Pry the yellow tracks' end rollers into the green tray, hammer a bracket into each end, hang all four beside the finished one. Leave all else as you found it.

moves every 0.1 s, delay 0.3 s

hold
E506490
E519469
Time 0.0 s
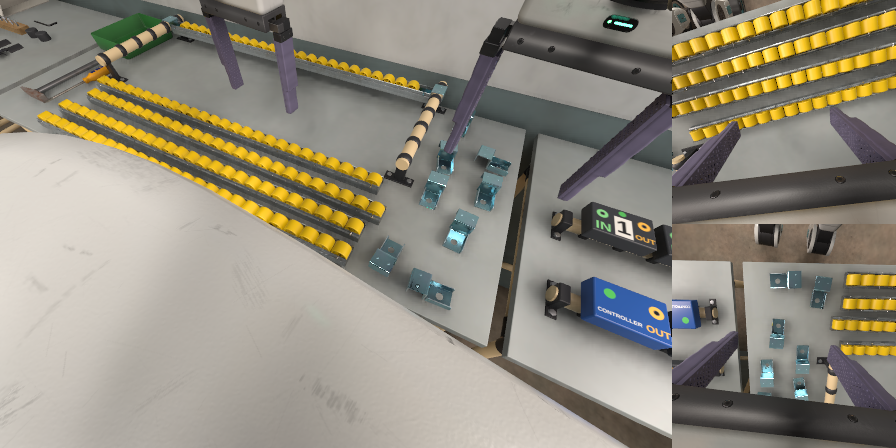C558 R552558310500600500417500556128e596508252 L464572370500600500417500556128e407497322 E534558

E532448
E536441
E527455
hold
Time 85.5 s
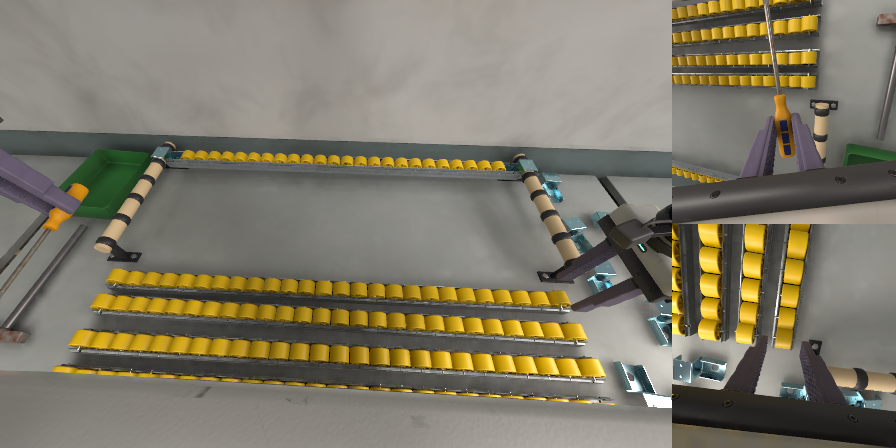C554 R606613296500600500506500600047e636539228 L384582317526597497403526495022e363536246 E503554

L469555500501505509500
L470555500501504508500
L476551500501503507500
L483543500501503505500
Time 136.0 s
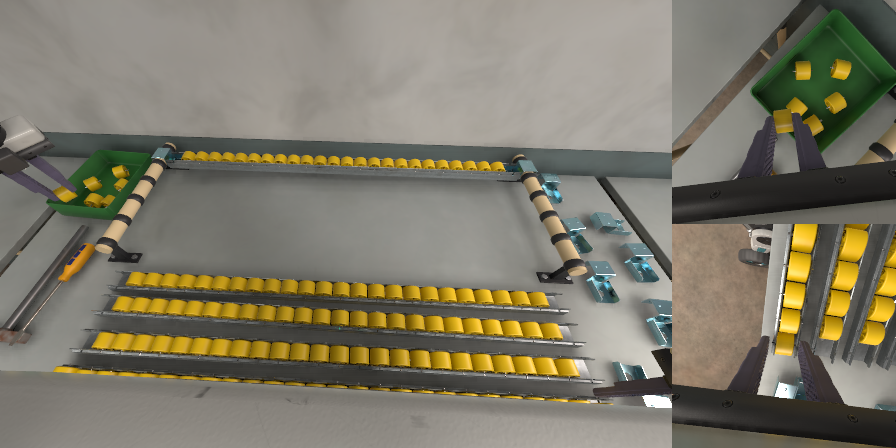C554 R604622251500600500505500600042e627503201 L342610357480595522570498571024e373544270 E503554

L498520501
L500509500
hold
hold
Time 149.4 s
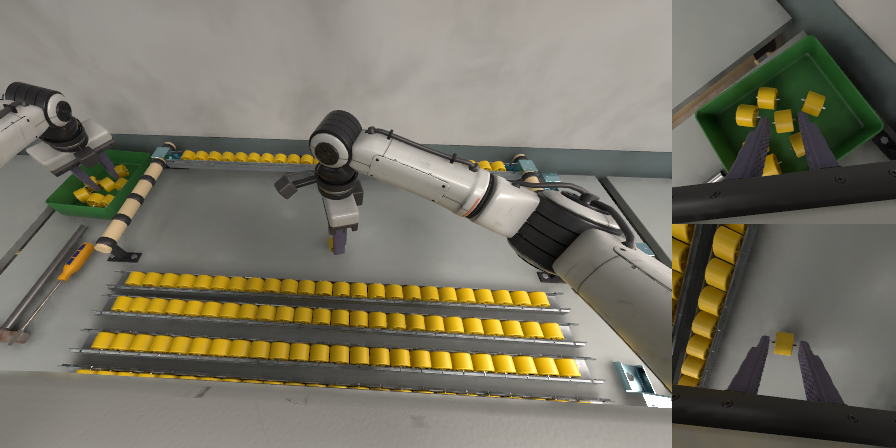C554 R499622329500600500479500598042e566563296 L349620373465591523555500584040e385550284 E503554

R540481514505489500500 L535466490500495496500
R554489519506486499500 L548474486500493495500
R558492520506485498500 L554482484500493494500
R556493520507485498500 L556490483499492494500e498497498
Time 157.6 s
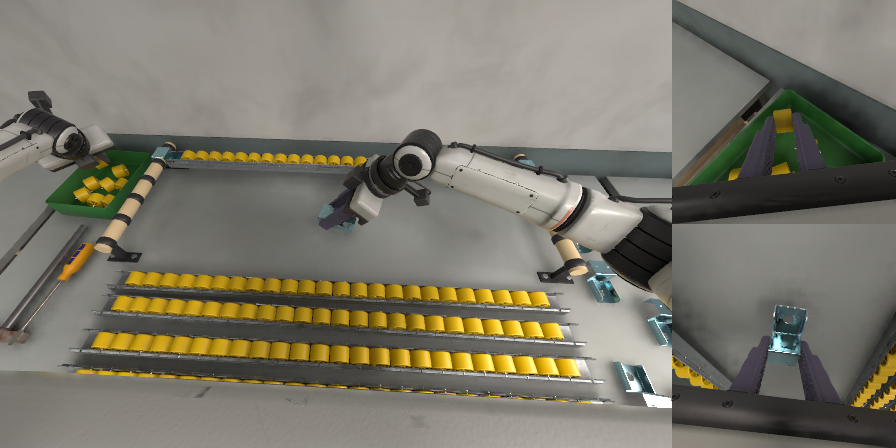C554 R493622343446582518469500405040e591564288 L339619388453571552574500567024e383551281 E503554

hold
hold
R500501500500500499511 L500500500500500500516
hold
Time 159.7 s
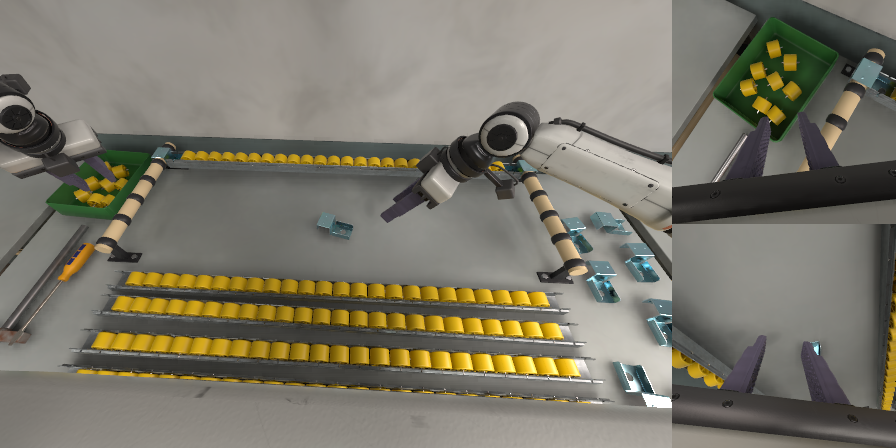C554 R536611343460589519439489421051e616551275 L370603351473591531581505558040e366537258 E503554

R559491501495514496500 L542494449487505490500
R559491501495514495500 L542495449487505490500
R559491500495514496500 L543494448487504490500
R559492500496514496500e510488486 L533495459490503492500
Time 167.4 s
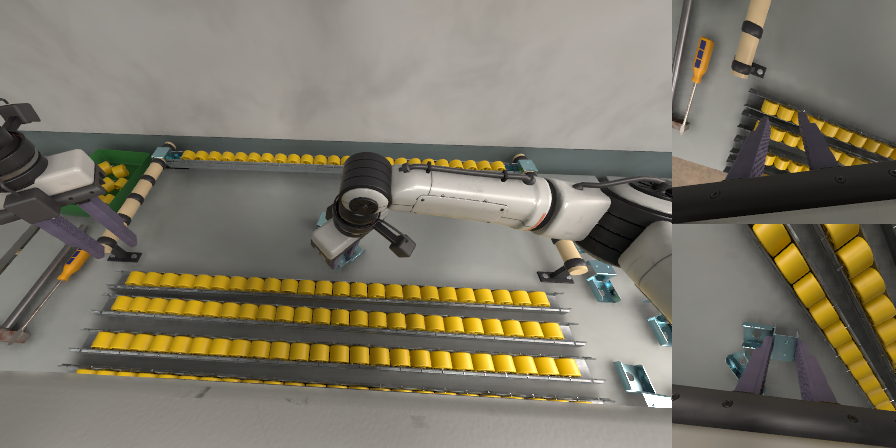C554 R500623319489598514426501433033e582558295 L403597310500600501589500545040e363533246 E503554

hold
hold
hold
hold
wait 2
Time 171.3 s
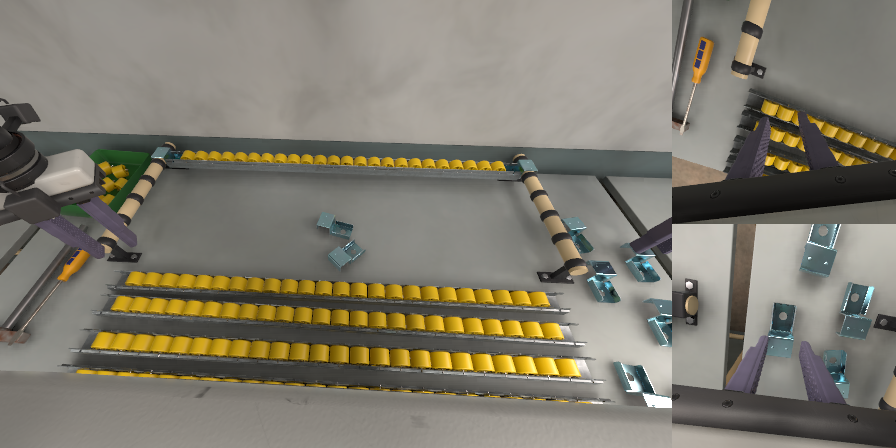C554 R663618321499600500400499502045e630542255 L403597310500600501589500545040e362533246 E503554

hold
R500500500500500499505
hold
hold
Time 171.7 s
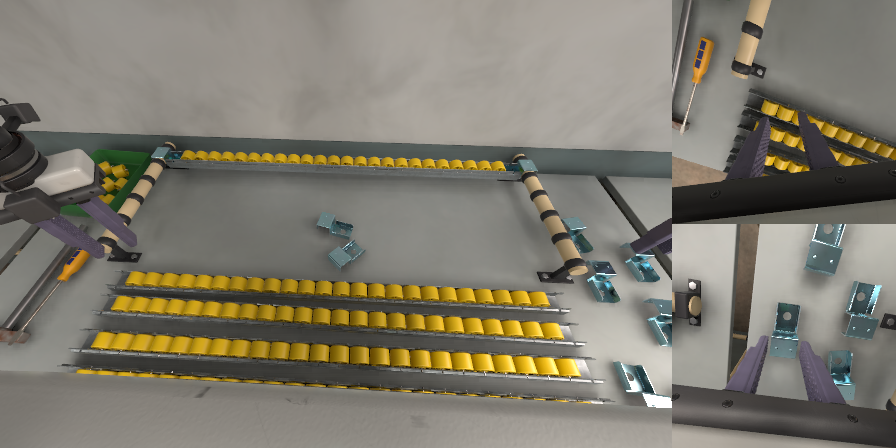C554 R663618322500600500400500503045e630542255 L403597310500600501589500545040e363533247 E503554

hold
R500503501
R499511500500499500500
R499519500
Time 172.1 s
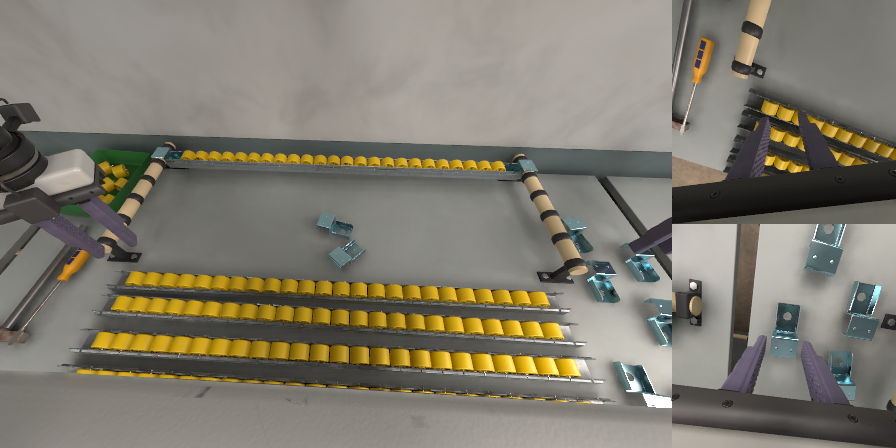C554 R663618322501600500400501503050e630542254 L403597310500600501589500545040e363533247 E503554

R499521500
R500517500
R500509500
hold
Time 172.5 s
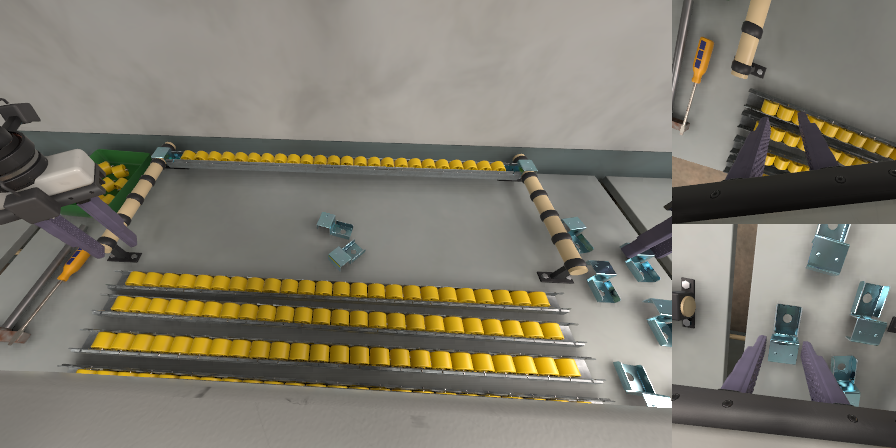C554 R663625322501600500400501502050e629544256 L403597310500600501589500545040e363533247 E503554

hold
R500499500500500500460
R500499500500500500460
R500500500500500500460
R500500500
R500500500500500500460
R500500500500500500490
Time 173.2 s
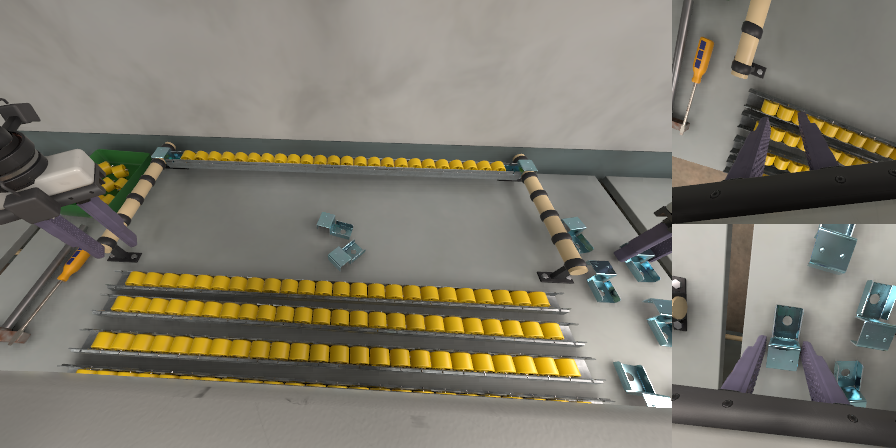C554 R663627322501600500400501502050e629545256 L403597310500600501589500545040e363533247 E503554

R500500500500500501490
R499490500500500501490
R498477500500499500500
R487466500500496500500
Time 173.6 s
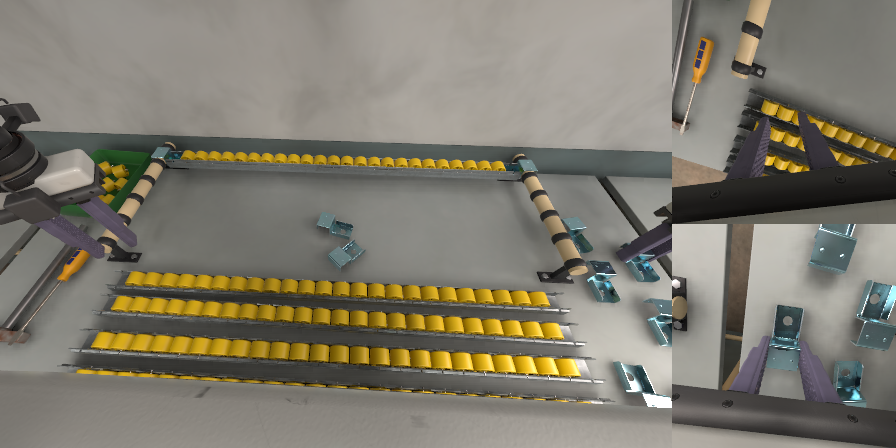C554 R663627322500600500400500502040e629545256 L403597310500600501589500545040e363533247 E503554

R471463499500492500500
R460465498500489500500
R454468498500488501500
R449476499499486501500
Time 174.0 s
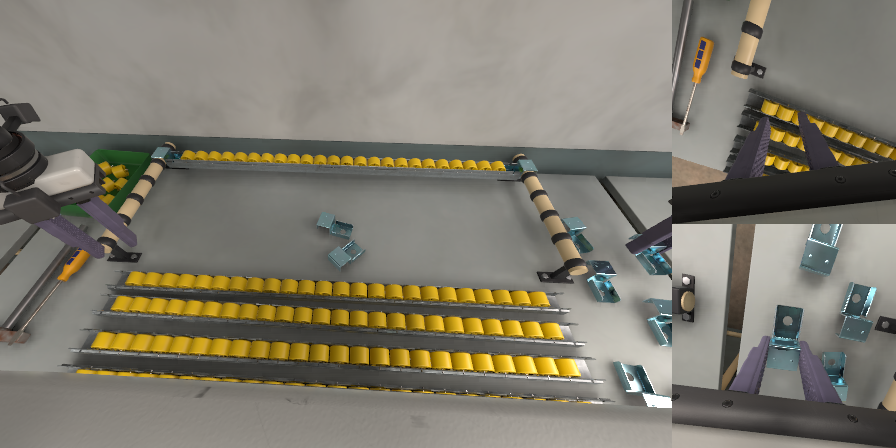C554 R657614322501600501400501495040e632540251 L403597310500600501589500545040e362533247 E503554

R444486499499485501500
R442492498499485501500e501495498
R441495498499484501500
R441497498500484501500
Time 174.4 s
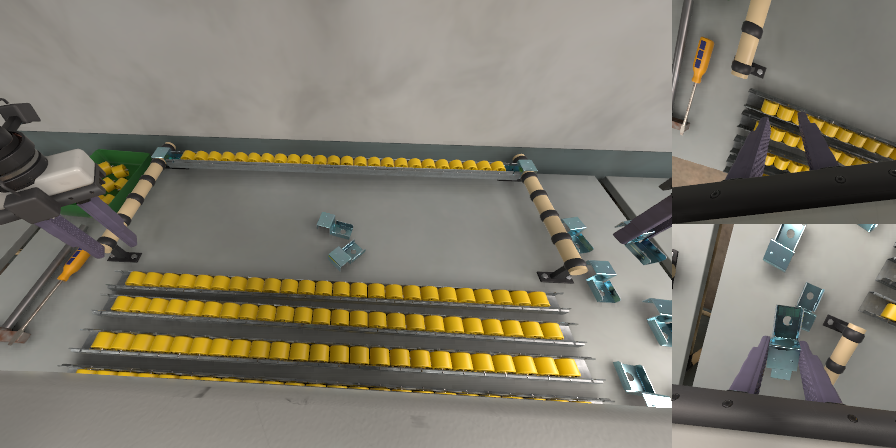C554 R636604321501600501403501475040e634538245 L403597310500600501589500545040e363533247 E503554

R441499498500484501500
R441501498499484501500
R441502499499484501500
R442505499500484501500
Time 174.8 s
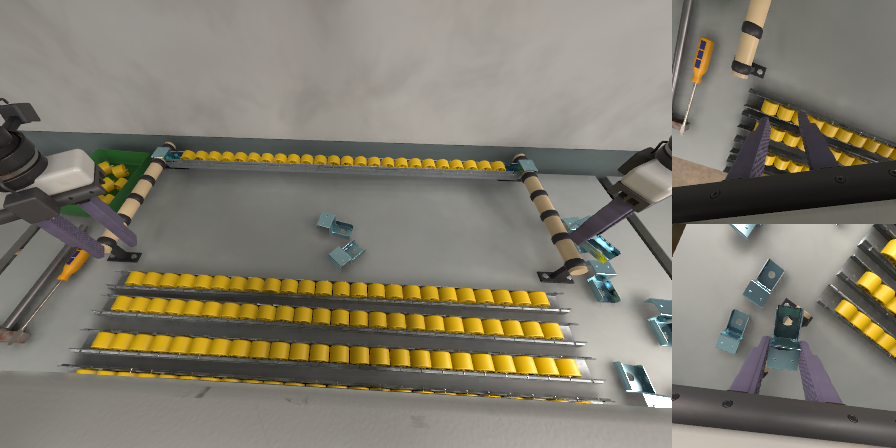C554 R610602320501600501412501453040e633537248 L403597310500600501589500545040e363533247 E503554

R442509498500484501500
R442511498500484501500e484508530
R443512498500485501500e482509530
R443511498500485501500e478511532
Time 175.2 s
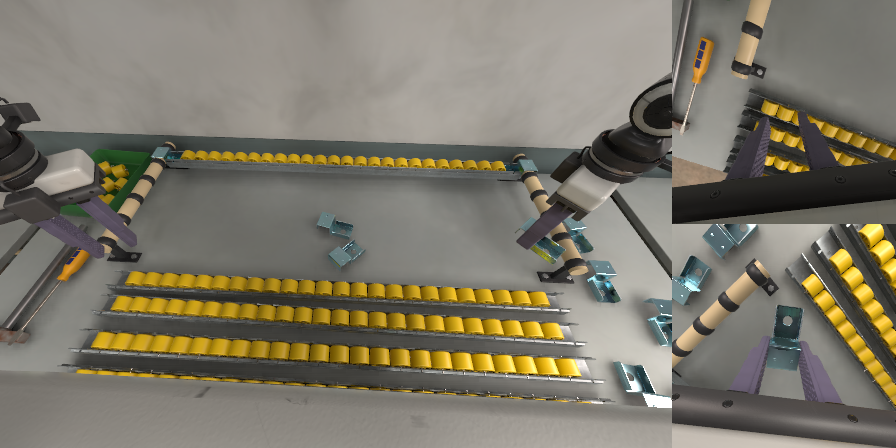C554 R585604319500600500426501433040e629541258 L403597310500600501589500545040e363533247 E503554

R443512498500485500500e475511533
R443512498500484500500e471510534
R443511499500484501500
R443511499500485501500
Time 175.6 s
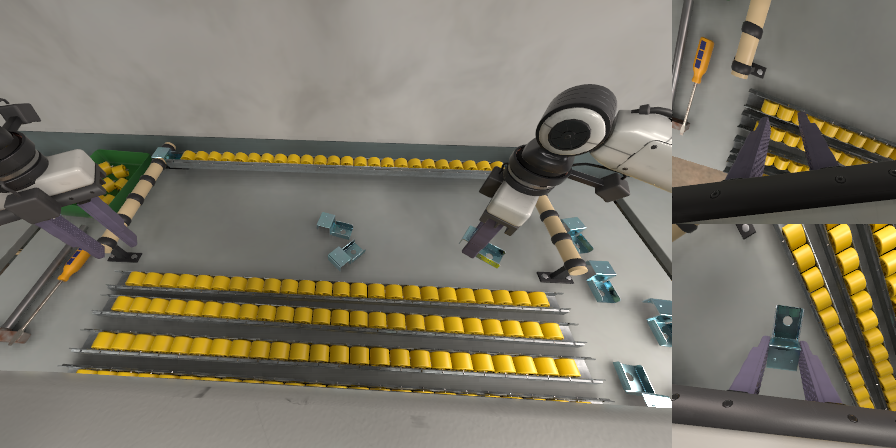C554 R560610318500600500443500418040e619546272 L403597310500600501589500545040e362533247 E503554

R444512498500485501500
R458517498500488501500
R476523499501493500500
R491525499
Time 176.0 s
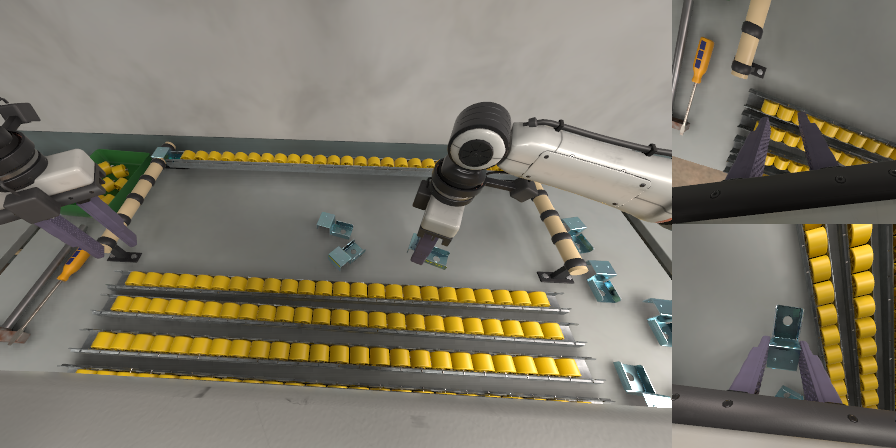C554 R535615317500600500464500407040e603550286 L403597310500600501589500545040e363533247 E503554

R498522500
R500514500
hold
hold
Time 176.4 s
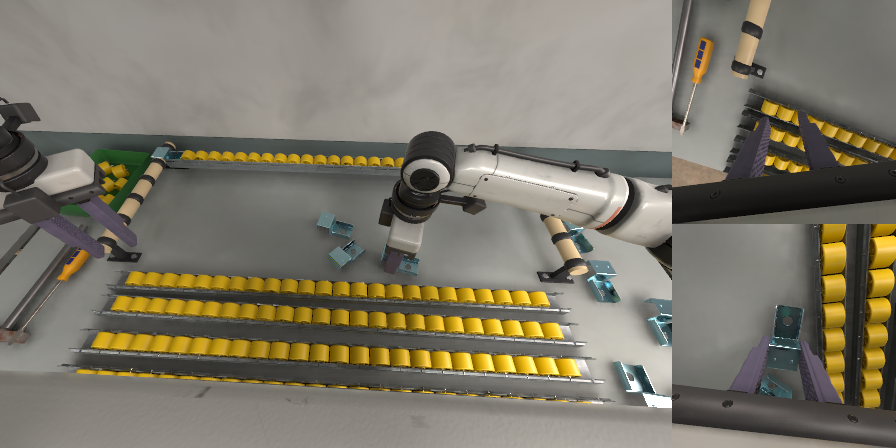C554 R529625317500600500470500405040e598556288 L403597310500600501589500545040e363533247 E503554

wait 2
R501500500500500500511
hold
R500500500
hold
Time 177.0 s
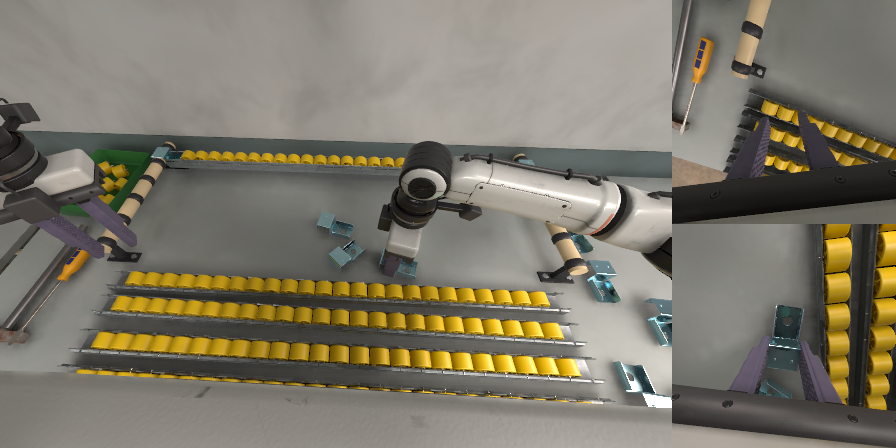C554 R529626317500600501469500405040e598556288 L403597310500600501589500545040e363533247 E503554

hold
hold
R501495500
R502479501
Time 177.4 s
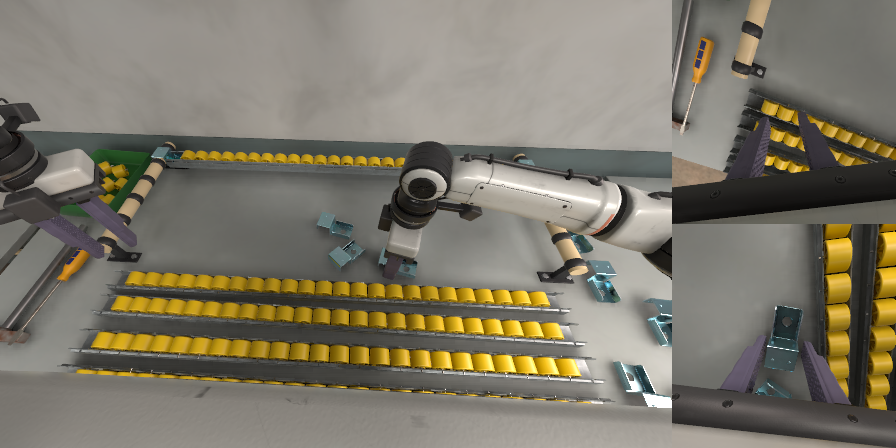C554 R529626317500600501469500405051e598556288 L403597310500600501589500545040e363533247 E503554

R510466503500503500500
R529468506500509501500
R546476509500514501500e533481481
R554480511501515500500
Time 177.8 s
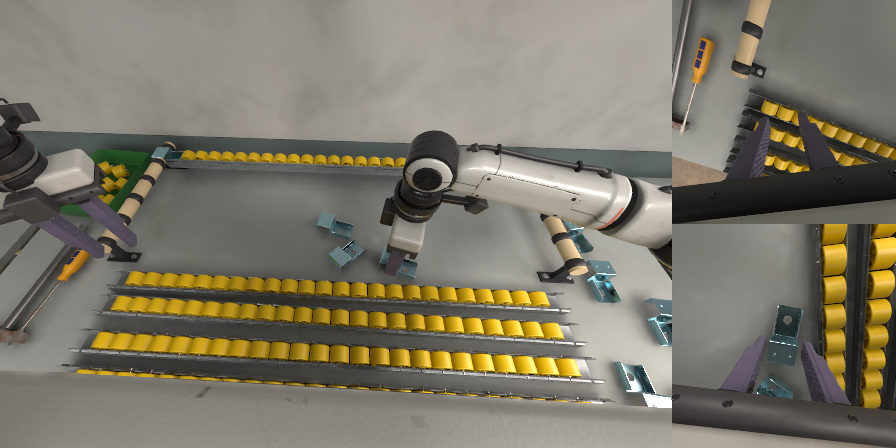C554 R531618318500600501468501405051e600553288 L403597310500600501589500545040e363533247 E503554

R554480511501515500500
R554480511501516500500
R555480511501516500500
R555479511501516500500
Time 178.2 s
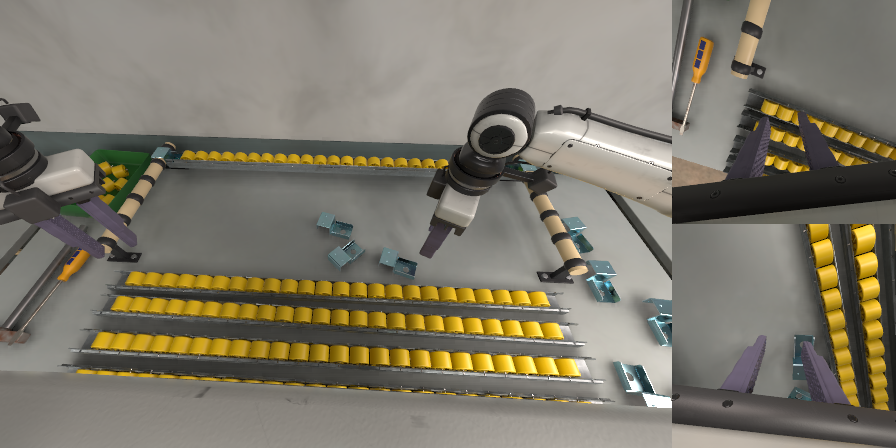C554 R552608322499600502448501414051e614546278 L403597310500600501589500545040e363533247 E503554

R554479511501516500500
R554480511500516500500
R554480511500515501500
R554480512501515501500
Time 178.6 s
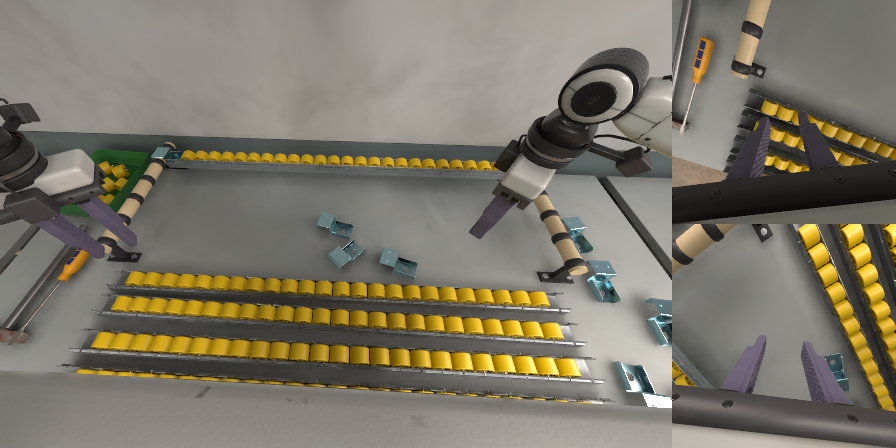C554 R576599327499600504429502430051e624541267 L403597310500600501589500545040e363533247 E503554

R554480511501516500500
R554479511501516500500e505489492
R554481511501516500500e503490495
R552486511501515500500e501494498
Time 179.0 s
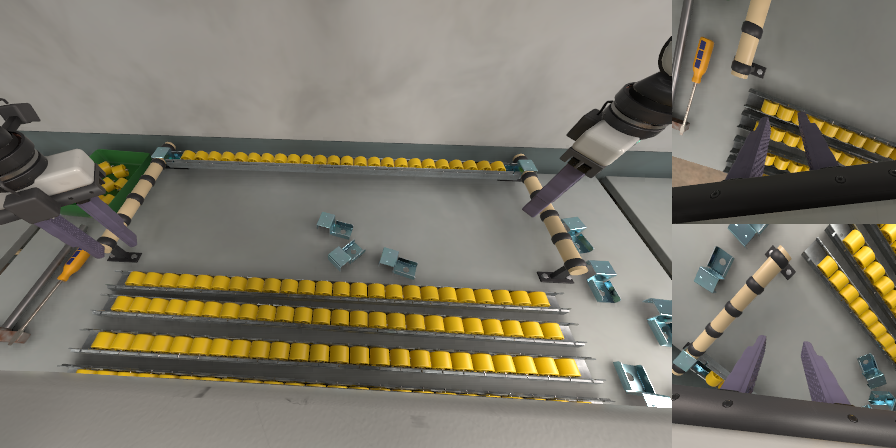C554 R600590332498600505414501448051e628537260 L403597310500600501589500545040e363533247 E503554

R546498510501513500500e500496501
R536520508501510500500
R527540506501508500500
R522552505501507500500
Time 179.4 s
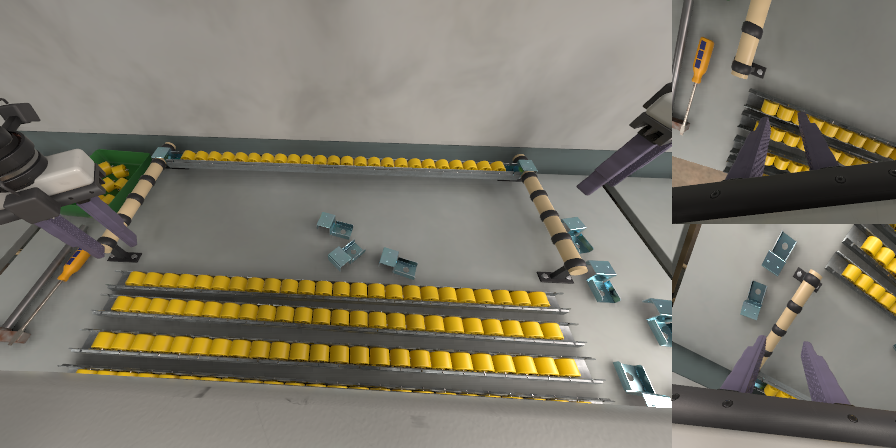C554 R622585336498600506405500468051e629534259 L403597310500600501589500545040e363533247 E503554

R520555504501506499500
R520556504501506499500
R517549504501505500500
R510527502
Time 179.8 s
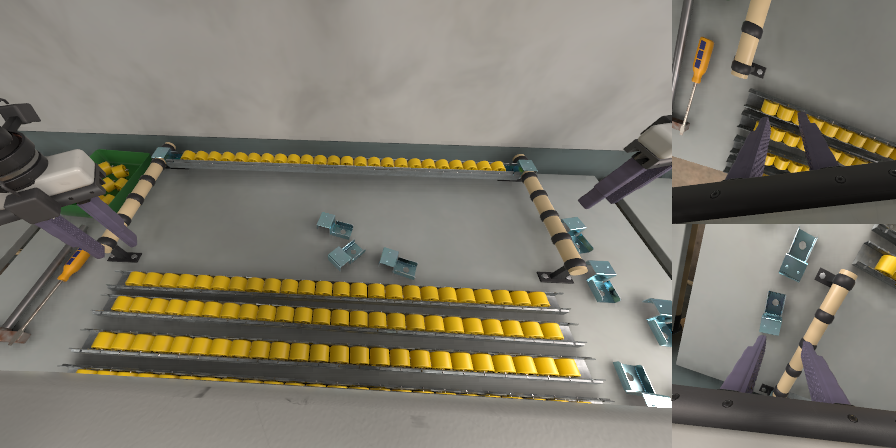C554 R632605339498600507402499479051e629540259 L403597310500600501589500545040e363533247 E503554

R503507501
R500499500
hold
R500503500
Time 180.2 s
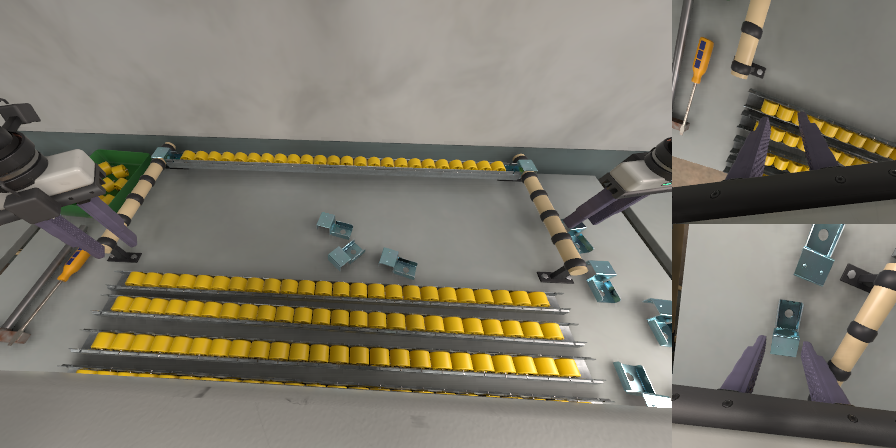C554 R637618340498600508401499483051e627544260 L403597310500600501589500545040e362533246 E503554

R499511499500501499500
R498518498
R498519499
R500516500
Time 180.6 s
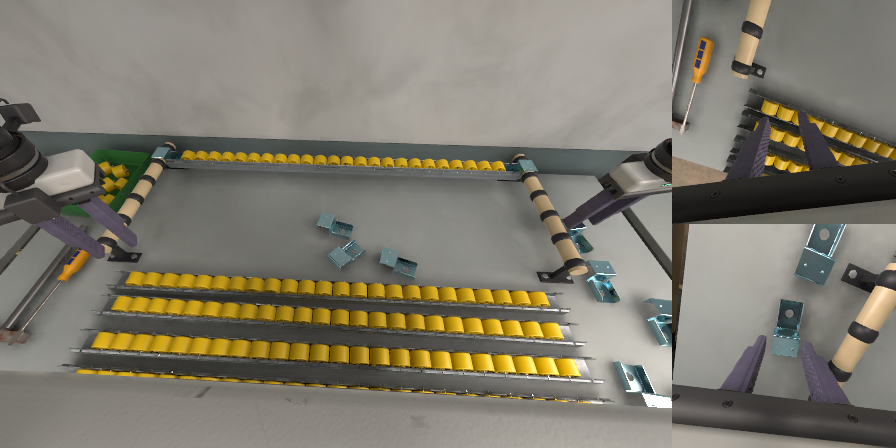C554 R637620339499600508401500484051e627545260 L403597310500600501589500545040e363533247 E503554

R500509500
hold
hold
R500500500500500500460
